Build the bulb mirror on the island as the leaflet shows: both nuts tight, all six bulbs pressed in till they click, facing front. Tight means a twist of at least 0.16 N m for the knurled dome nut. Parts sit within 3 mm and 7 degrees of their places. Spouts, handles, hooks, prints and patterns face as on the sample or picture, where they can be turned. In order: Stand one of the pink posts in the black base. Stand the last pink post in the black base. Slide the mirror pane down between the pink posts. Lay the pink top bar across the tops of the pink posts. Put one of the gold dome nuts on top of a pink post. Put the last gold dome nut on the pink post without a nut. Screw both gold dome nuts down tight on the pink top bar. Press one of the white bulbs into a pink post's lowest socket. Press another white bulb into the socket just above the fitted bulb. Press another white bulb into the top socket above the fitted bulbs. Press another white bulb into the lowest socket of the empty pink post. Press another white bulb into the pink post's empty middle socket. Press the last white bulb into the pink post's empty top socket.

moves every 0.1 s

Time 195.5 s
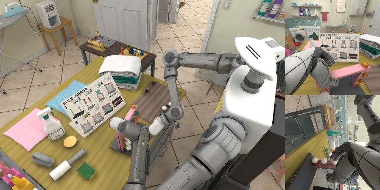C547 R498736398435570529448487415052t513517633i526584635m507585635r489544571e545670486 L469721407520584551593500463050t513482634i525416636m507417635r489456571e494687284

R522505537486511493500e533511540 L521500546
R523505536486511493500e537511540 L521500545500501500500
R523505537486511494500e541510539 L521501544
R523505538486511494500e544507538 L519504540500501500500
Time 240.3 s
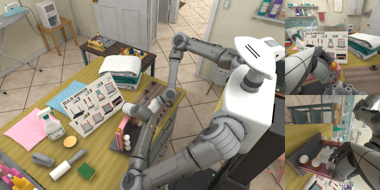C547 R492737433425558531462500408023t515530633i527568635m505569634r489546560e560654508 L481729437519584551593502463024t516463633i526424636m509424636r488453559e491705314

R511499496t505540482 L503502502t504463481i497528491m497527489
R511499496t504539483m501480491 L502502501t505462481i497525492m497524490
Rt504539483m501480490 Lt505460480i497523492
R508499497t504539483 L501502501t505460480
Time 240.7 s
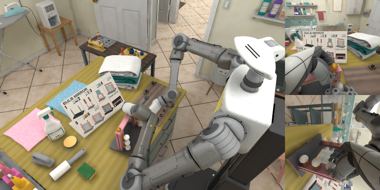C547 R494737433424557532461500408023t515530633i527569635m507570635r489546560e560655508 L481729437520584550592501462024t516468634i527428636m508428636r488453559e490704314

Rt504539483 Lt506459480
Rt504539483 Lt506459480
Rt504539483 Lt506458480
Rt504538484i496480492m498480490 Lt506460481i496520493m498520491
Rt502519494i498490497m499490496 Lt502479494i498509498m499510497
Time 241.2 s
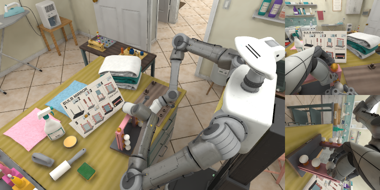C547 R495737433424557532461500408023t515530633i527569635m507570635r489546560e560655508 L482729437521584550592500462024t515469634i526429636m509429636r488453559e490704315

R503500499t500499500i500500501m501500500 L500500500t500499500i501500500m499500500
Ri500501500 Lt500500499i501499500m500499500
R502499499m501501500 Lt500500499i500499500
Rt500500499i500501499 Li500499500m500499500
R502499499i500501500m500501500 Lt500499500i500498500m500498500
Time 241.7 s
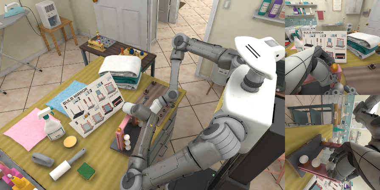C547 R495737433425558531462500408028t515527633i527570635m508572636r489546560e560655508 L482729437521584550592500462029t515472634i527427636m508427636r488453560e490704315

R507498498t499496500i500505500m500505500r500499501e499498499 Lt499504500i500495500m500495500r500501501
R513497495t499493500i499508500m499509499r500498505e499499499 Lt499507500i499493499m499493499r501503504
R520495493t499491501i499511500m499510500r500499506e501500501 L501495499t498511500i499491499m499492499r501503509
R528493493t499492501i499510500m499509500r500499506e503500503 L500486497i499492500m499493500r501503510
